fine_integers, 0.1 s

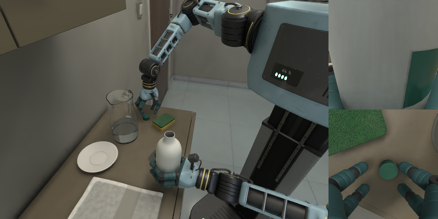R 243 -506 45, 7 -2 -100, 98 -17 7, 41, tips 19 -28 131, 19 29 131, -19 30 131, -19 -29 131. L 411 -193 107, 54 -84 0, -84 -54 0, 18, tips 19 17 127, 19 -17 128, -19 -18 128, -19 16 127. Camera 606 106 582, -48 -64 -60, -80 59 1
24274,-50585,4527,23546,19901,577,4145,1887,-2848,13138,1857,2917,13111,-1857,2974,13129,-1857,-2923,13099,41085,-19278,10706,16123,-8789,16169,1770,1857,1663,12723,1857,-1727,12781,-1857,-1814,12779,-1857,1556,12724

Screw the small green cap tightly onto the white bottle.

25172,-50778,2533,23532,19900,584,2487,1887,-2548,13038,1857,2517,13011,-1857,2574,13029,-1857,-2523,12999,41082,-19290,10739,16159,-8811,16139,313,1857,-566,11758,1857,1973,10481,-1857,1586,10879,-1857,-1744,10824
